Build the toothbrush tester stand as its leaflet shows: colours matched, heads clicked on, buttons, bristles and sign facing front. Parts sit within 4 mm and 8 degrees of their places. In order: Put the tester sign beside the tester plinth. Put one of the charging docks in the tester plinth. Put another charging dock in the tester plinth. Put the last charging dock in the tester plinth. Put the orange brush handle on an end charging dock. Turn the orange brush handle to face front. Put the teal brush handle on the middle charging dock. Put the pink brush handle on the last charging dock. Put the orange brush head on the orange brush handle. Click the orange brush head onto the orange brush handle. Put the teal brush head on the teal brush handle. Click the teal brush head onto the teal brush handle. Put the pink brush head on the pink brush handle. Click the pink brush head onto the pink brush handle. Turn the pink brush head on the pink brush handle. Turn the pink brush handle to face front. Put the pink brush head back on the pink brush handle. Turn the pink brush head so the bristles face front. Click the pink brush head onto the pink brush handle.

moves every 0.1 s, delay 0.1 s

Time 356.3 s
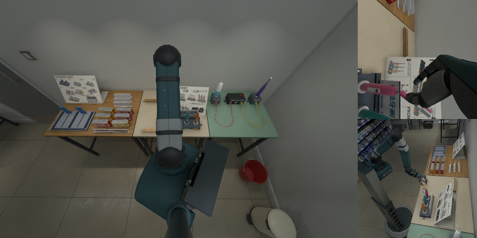C557 R490693394542586528441502581012t515527625i515566626m507543574e488558349 E436557

R501484503488512509500
R502485503489513509500
R502485503490513508500
R501485503490514508500
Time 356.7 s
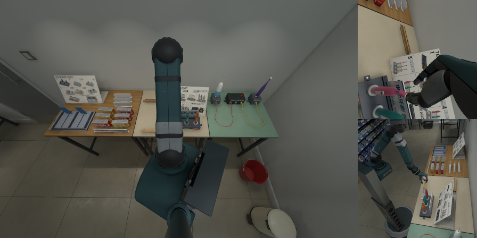C557 R490687395532595505456510589012t515527625i515566626m507543574e489549342 E436557

R501485503490515508500
R502486503490515507500
R505487503491515507500
R508490504492515506500
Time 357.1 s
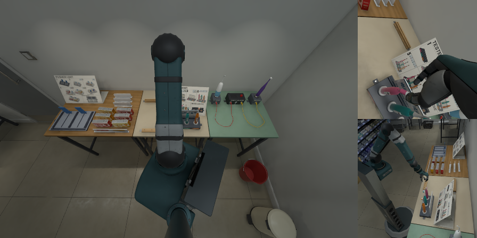C557 R490681395519597485475520595012t515527625i515566626m507543574e490545337 E436557

R511493506493516506500
R514495507494517505500
R517498507494517505500
R518499507495517505500
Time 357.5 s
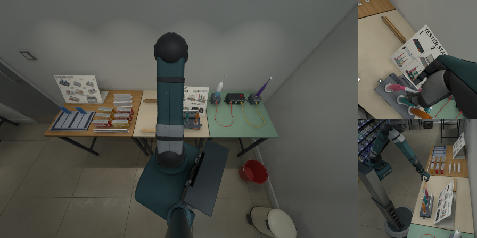C557 R494677397505596471497529596012t515527625i515566626m507543574e493545336 E436557

R519499507495518504500
R518499507495517504500
R519499507496517504500
R519499507497518504500
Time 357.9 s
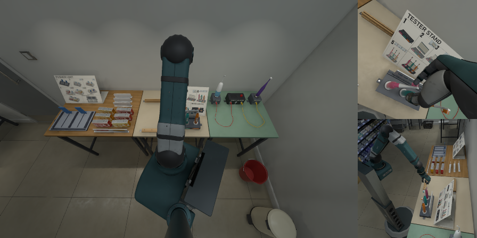C557 R501677400490593464520537591012t515527625i515566626m507543574e497547339 E436557

R519499507497518504500
R519499506497518504500
R518499505497517503500
R517499505498515503500
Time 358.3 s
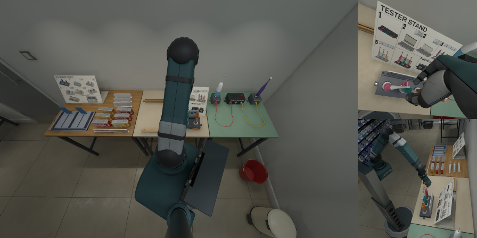C557 R508676403474590465541543580012t515527625i515566626m507543574e502549340 E436557

R513499504499511502500
R509500502499508501500
R504500501
hold
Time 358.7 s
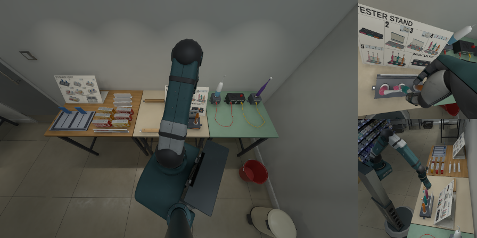C557 R514676404465588468554547570012t515527625i515566626m507543574e505551341 E436557

hold
hold
Rt500499500i500502500m500500501
Rt500491502i500512502m499500512
Rt500477502i504525502m498515535
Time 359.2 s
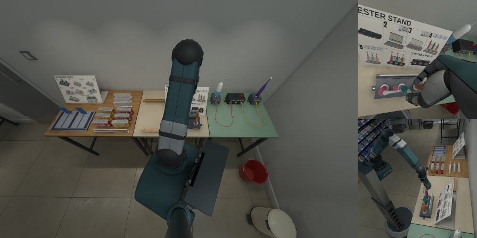C557 R514676405465588468554547570013t515527625i515567626m507543574e505551341 E436557

Rt500466500i507533499m497543548
Rt500469496i507527496m499558538
Rt500480496i506516496m502549517
Rm503527502
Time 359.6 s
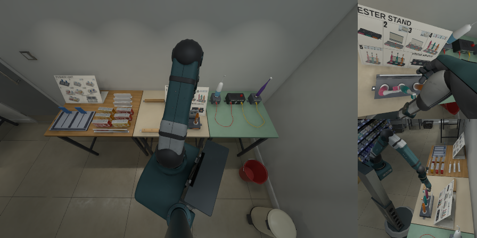C557 R514676405465588468554547570086t515494624i522601626m504588625e505551341 E436557

Rm502511499
hold
Rm500502500
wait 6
Rt500515501i500491500m500490500
Rt500517501i500489500m500488500
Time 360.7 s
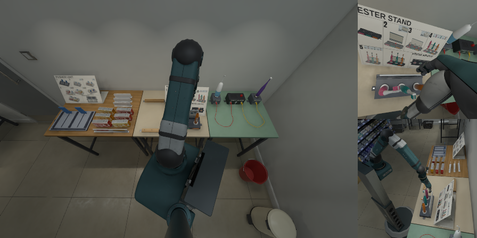C557 R514676405465588468554547570096t515488623i524603625m506607625e505551341 E436557

Rt500516501i500489500m500488500
Rt500513500i500490499m500488500
Rt500514500i500488500m500488500
Rt500506500i500488500m500488500
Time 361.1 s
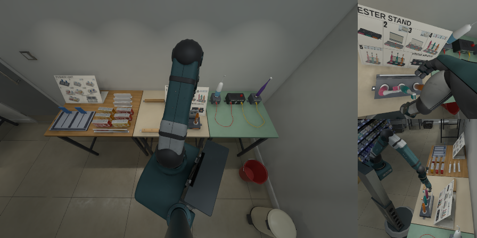C557 R514676405465588468554547570070t515506624i524591625m506592625e505551341 E436557

Rt500504500i500494500m500488500
Rt500503500i500495500m500495500
Rt500503500i500496500m500495500
Rt500499500i500500501m500499500
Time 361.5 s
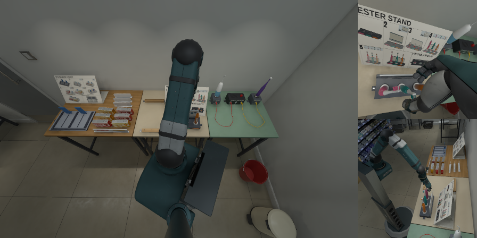C557 R514676405465588468554547570050t515514624i524580625m506578625e505551341 E436557

Rt500503500i500498500m500497500
Rt500501500i500499500m500499500
R498503499t500503500i500497500m500499500
R493512497t500501500i500499500
R490518496501499500500
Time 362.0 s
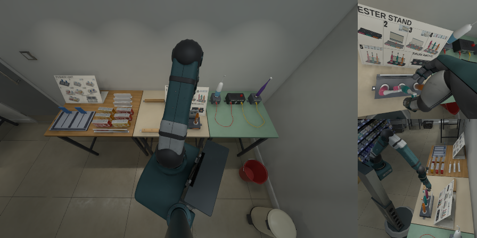C557 R513677404465588468554547570044t515517624i524576626m506576625e505551342 E436557

R489518497501498500500
R489517497500498500500
R490515497500498500500
R490514497500498500500
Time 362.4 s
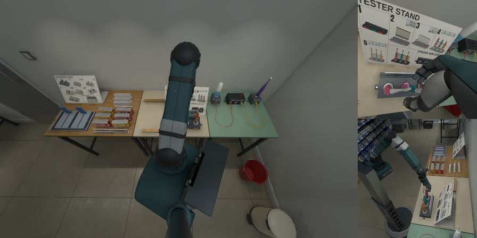C557 R509685403465588468552547571044t515517624i524576626m506576625e504554345 E436557

R490514497500498500500
R490514497500498500500
R490514497500498500500
R491513498500498500500
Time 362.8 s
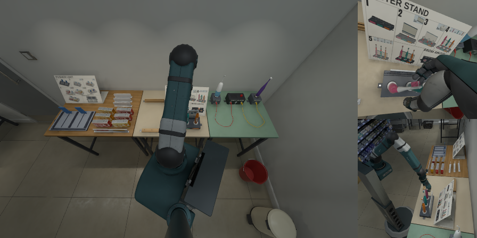C557 R504691402466588466550547573044t515517624i524576626m506576625e502557348 E436557

R491513498501498500500
R492511498
R496505499500499500500
R499501499
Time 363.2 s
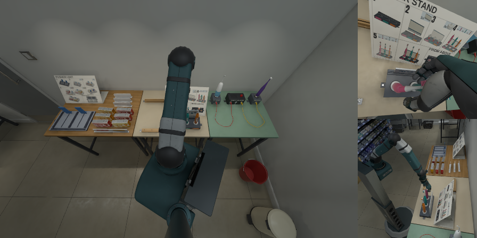C557 R501696401467588466548546575044t515517624i524576626m506576625e501561351 E436557

hold
hold
Rt500505500i500495500m500495500
hold
Ri500495500m500495500
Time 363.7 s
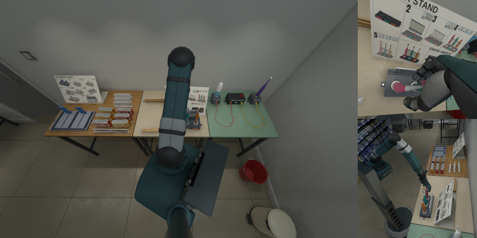C557 R501696401468588466548546575039t515519624i524574626m506574625e500561351 E436557

Rt500504500i500494500m500495500
Rt500504500i500494500m500495500
Rt500504500i500494500m500495500
Rt500504500i500494500m500495500
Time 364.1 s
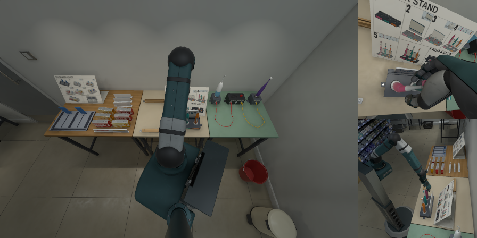C557 R501696401468588466548546575028t515524624i524567626m506568625e500561351 E436557

Rt500504500i500494500m500495500
Rt500504500i500494500m500495500
Rt500505500i500494500m500495500
Rt500505500i500494500m500495500
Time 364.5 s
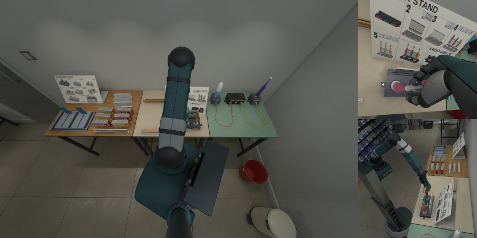C557 R501696401468588466548546575017t515529624i524560626m506562625e500561351 E436557

Rt500505500i500494500m500495500
Rt500505500i500493500m500495500
Rt500505500m500495500
Rt499505500m500495500
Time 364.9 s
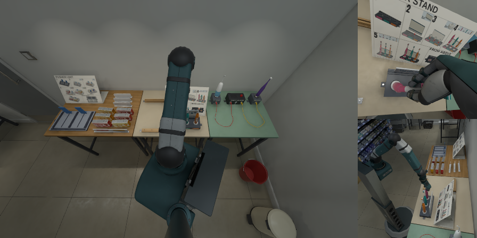C557 R501696401468588466548546575005t516535624i524553626m506556625e500561351 E436557

Rt499505500m500495500
Rt500502499i499497499m500499499
Rt500505498i499496499m500498498
hold
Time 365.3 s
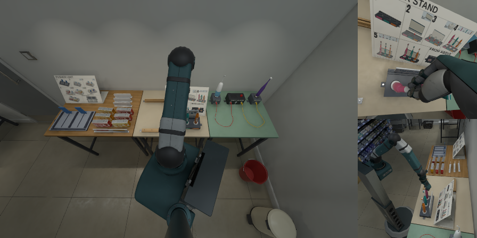C557 R501696401468588466548546575000t515536625i524549625m506554626e500561351 E436557

Rt500507498i500496498m500496498
Rt500505499i500499500
hold
Rt500504499i500501501m499496499
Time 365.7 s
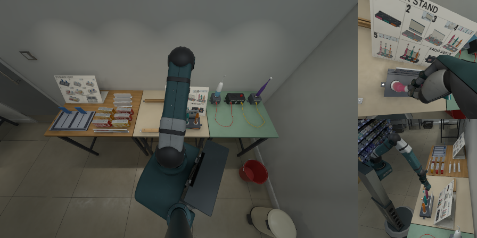C557 R501696401468588466548546575000t515537624i523545624m507554625e500561351 E436557

hold
R501498500
R502494500
R501493500500497499500
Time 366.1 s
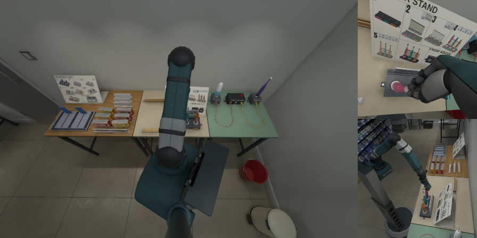C557 R501696401468588466548546575000t515537624i523546624m506553626e500560351 E436557

R499495501501493499500
R497497502501489498500
R496498502502486497500t500505499
R496498502502485497500
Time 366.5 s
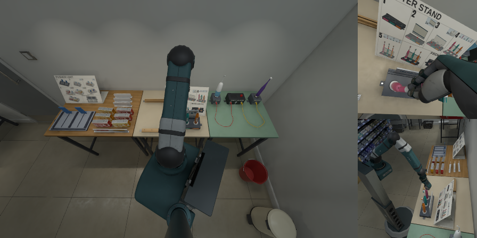C557 R501694401474589463539544581000t516537624i523546624m506553626e500559350 E436557

R496498502502486497500i500499500
R496498502503486497500m500496498
R496498501503486497500
R496498500503486496500t500505498
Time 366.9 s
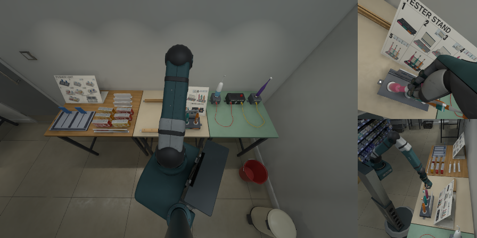C557 R500693402487592463522540589000t516538625i524547625m506553626e498558349 E436557

R495498500504486496500
R495499499504486496500
R495499499504486496500i499498499
R495499499505487496500
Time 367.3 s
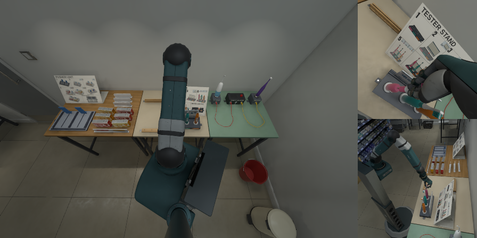C557 R498692402501594467504533594000t516538624i524547625m506553626e497557348 E436557

R495499499505487496500
R495500498505487495500
R495500497505487495500
R495500497506487495500
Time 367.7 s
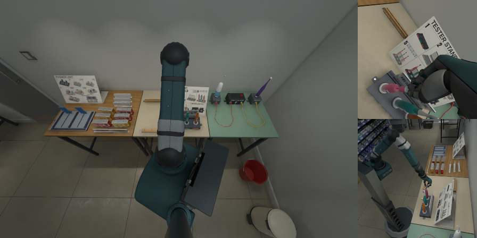C557 R497692402513596475487526596000t516537624i523547624m506553626e495556347 E436557

R495500497506487495500
R495500496506488495500
R496501496506488494500
R496501496506488494500
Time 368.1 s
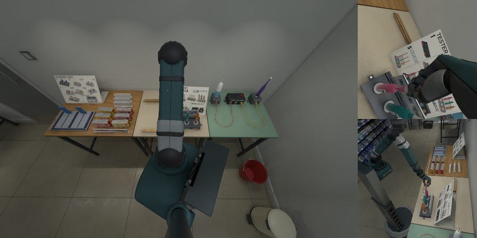C557 R495692401525596488470519593000t516537624i523547624m506553626e493554347 E436557

R496501496507489494500
R496501497506491495500
R497501497504493496500
R498501498503496498500
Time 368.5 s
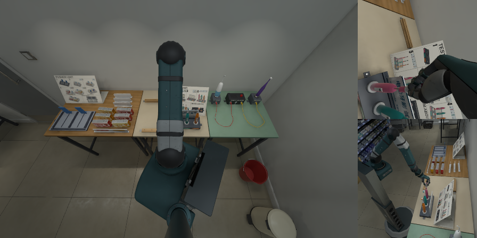C557 R494693400534594501457514589000t516537624i523547624m506553626e491554347 E436557

hold
hold
hold
R500500500500501501500
R501501500499503502500
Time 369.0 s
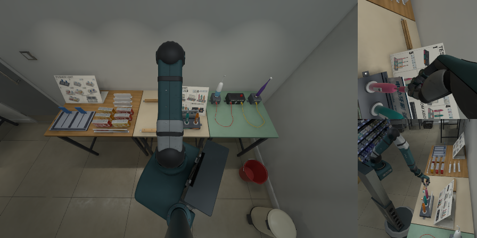C557 R494693399535594504456513589000t516537624i523547624m506553626e491555347 E436557

R501501501499504503500
R501500501499504502500
hold
R500500500
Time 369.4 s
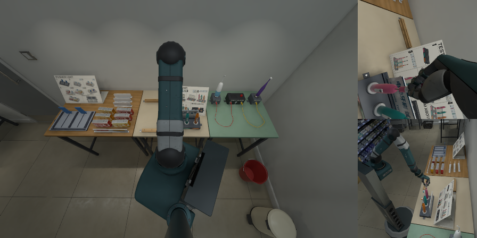C557 R494693400532595501460513591000t516537624i523547624m506553626e491555347 E436557

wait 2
R500500499501500500500
R499501499
R499502499
R500503500
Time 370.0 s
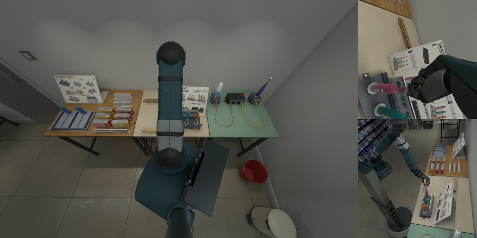C557 R494693399532595501460512591000t516537624i523547624m506553626e491555347 E436557

R500503500
R500503500
R500502500
hold
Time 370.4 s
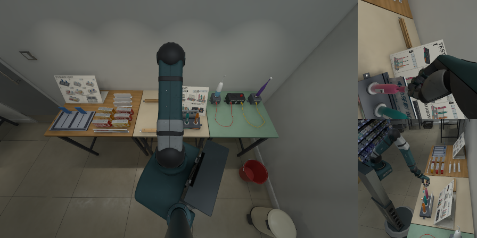C557 R494695399532595501460512591000t516537624i523547624m506553626e491556348 E436557

hold
R500502500
R500504500
hold
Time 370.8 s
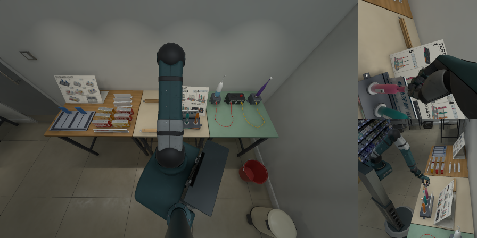C557 R494695399532595502460512591000t516537624i523547624m506553626e491556348 E436557

hold
R500502499
hold
Rt500507498m500495497
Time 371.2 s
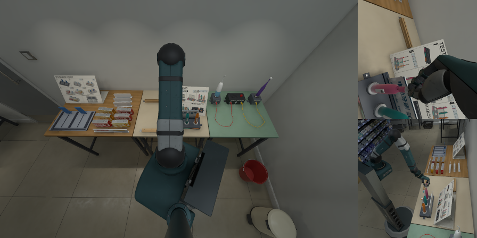C557 R494696400532595502460512591000t516537624i523546624m506553626e491557349 E436557

R500502500i499498499
R500503500t501508498
hold
hold
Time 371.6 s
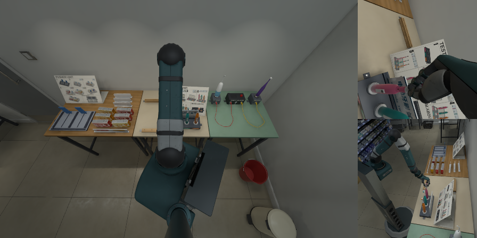C557 R494696400532595502460512591000t516537624i523546624m507553625e491557349 E436557

hold
R500501500
hold
R500503500
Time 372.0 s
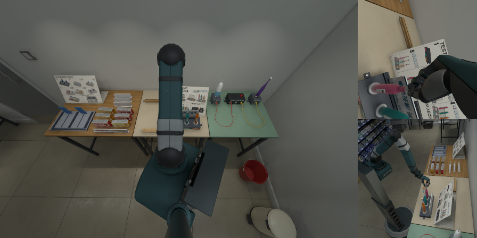C557 R494696399532595501460512591000t516538624i523547624m507553625e491558349 E436557

R500504500
hold
hold
hold
R500500500t500506498m499496498
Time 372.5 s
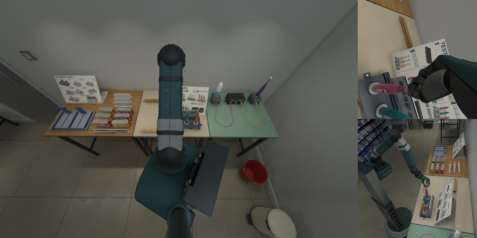C557 R494697399532595501460512591000t516538624i523546624m507553625e491558350 E436557

Rt500502500i500499500m500499500
Rt500499500i500501500m500501500
Rt500497500i501505501m500503500
Rt500495500i500504500m500505500
Rt500485499i501523500m500517499
Ri502525501m500518500
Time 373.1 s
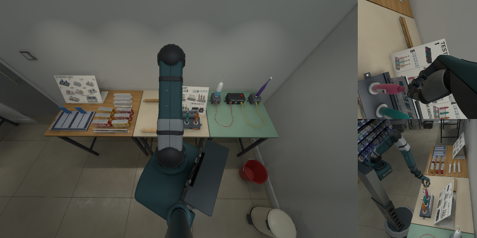C557 R494697399532595501460512591002t515534625i523546624m506556625e492558350 E436557

Rt500490500i501520501m500513500
Ri500511500
hold
hold
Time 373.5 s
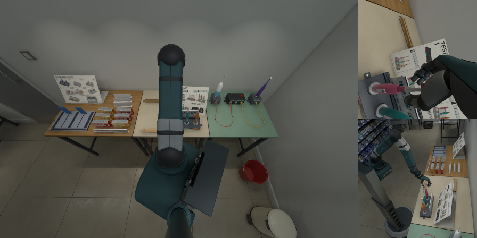C557 R494697399532595501460512591035t515521625i524570626m507573625e492558350 E436557

hold
hold
hold
R500500500500504502500
R501500500499507505500
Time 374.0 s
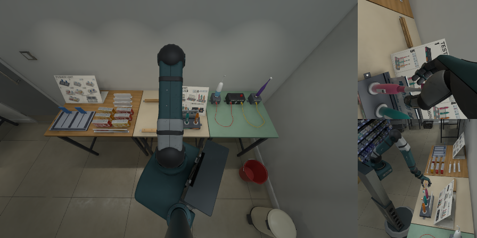C557 R494697399531595501461512591036t515521625i524572626m507573625e491558350 E436557

R501500500499510506500
R502499501499513508500
R502499501500515509500
R502499500500515509500
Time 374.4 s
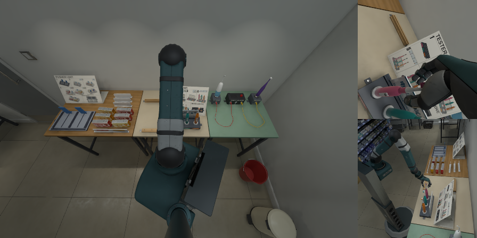C557 R494697399521598495476510597036t515521625i524572626m507573625e492558349 E436557

R502500499501514508500
R502500500501515508500
R502500500502515509500
R503500499502515509500
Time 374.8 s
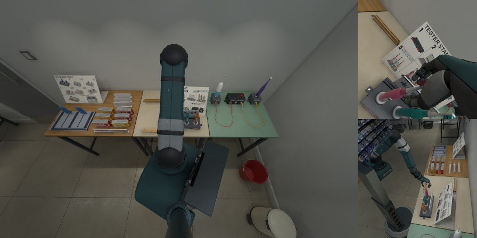C557 R494697399506600494498507600036t515521625i524572626m507573625e494558349 E436557

R503500498503514509500
R502500499503514508500
R502500499504514509500
R502500498504514509500
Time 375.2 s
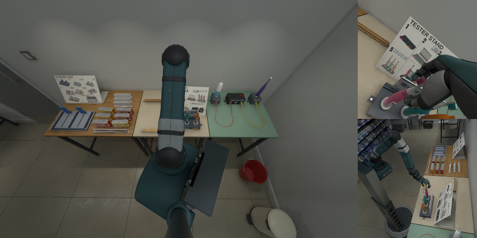C557 R495697399492600498519503598036t515521625i524572626m507573625e495558350 E436557

R502500498504512508500
R502500499504510507500
R501500499504508505500
R501500499503506504500
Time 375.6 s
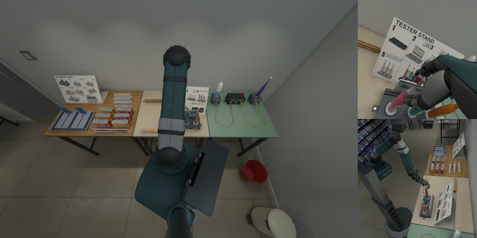C557 R495697399481598507536500593036t515521625i524572626m507573625e496559350 E436557

hold
hold
R500501500500500500500
Rt500507500i500494500m500495500
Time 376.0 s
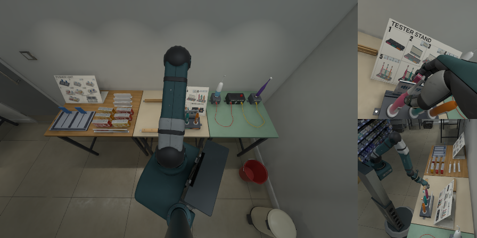C557 R495697399478597510540500592036t515521625i524572626m507573625e497560351 E436557

hold
Ri500494500m500495500
Rt500506500i500494500m500495500
Ri500494500m500495500
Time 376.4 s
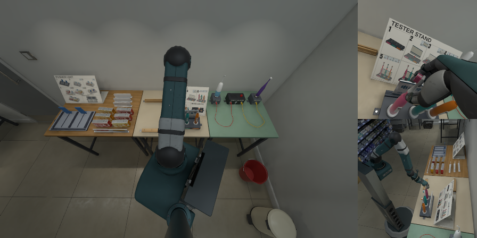C557 R495697399478597510540500592024t516528625i524566626m506568625e497560351 E436557

Rt499505500i500494500m500495500
Rt499505500i500494500m500495500
Rt500505500i500494500m500495500
Rt500506500i500494500m500495500
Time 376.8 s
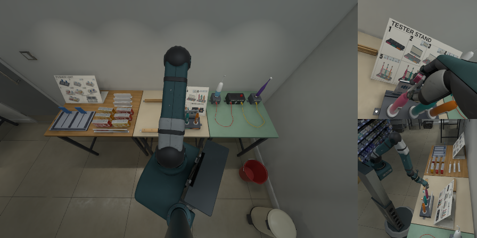C557 R495697399478597510540500592012t515534625i524559626m506562625e497560351 E436557

Rt500506500i500493500m500495500
Rt500506500m500495500
Rt500506499i500496499m500495500
Rt500504499i499496499m500499500
